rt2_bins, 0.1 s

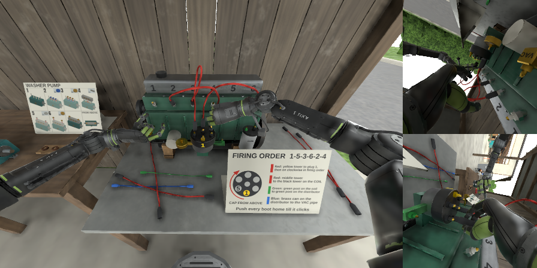R 593 -50 334, 71 40 -57, -49 87 0, 11, tips 19 33 124, 25 62 126, 5 57 126, -10 43 56, -22 42 51. L 556 195 349, 78 -54 31, 44 83 34, 68, tips 15 -5 124, 24 -88 125, 6 -88 125, -10 -41 64, -22 -40 58. Base. Head 0 41. Camera 107 1 675, 75 0 -66, 0 -100 0

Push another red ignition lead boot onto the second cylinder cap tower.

0 130 129 123 130 129 131 255 128 128 128 128 128 128 128 128 128 128 128 128 128 128 128 127 129 128 128 128 128 74 128 128 128 128 128 128 128 128 128 128 128 128 128 128 128 128 128 128 128 128
